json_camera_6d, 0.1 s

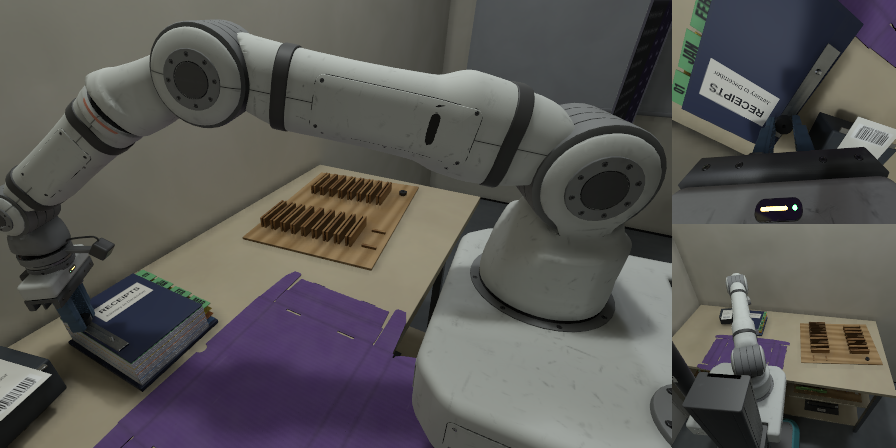R -448 166 626, 2 86 51, 13 50 -85, 23. Base. Camera 535, -3 -86 -51
{"arm": {"position": [-0.448, 0.166, 0.626], "rotation": [0.991, -0.087, 0.102, 0.133, 0.505, -0.853], "gripper": 0.023}, "base": [0.000, 0.000, 0.000]}

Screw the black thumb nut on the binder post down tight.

{"arm": {"position": [-0.447, 0.166, 0.625], "rotation": [0.991, -0.088, 0.102, 0.133, 0.505, -0.853], "gripper": 0.038}, "base": [0.000, 0.000, 0.000]}
